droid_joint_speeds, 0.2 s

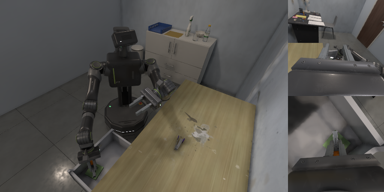R joints 68 16 38 19 -82 -8, 800 -246 45, 39 8 -92, 19 -98 0, 14. L joints 80 14 65 69 -74 160, 727 2 419, 43 -88 -19, -88 -46 13, 42. Torso joints 377. Camera 1179 -63 900, -74 17 -66, 18 98 5

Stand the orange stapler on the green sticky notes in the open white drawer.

[-0.01, -0.01, -0.04, -0.01, 0.05, -0.01, 0.91, 0.00, 0.00, 0.00, 0.00, 0.00, 0.00, 0.62, 0.000]
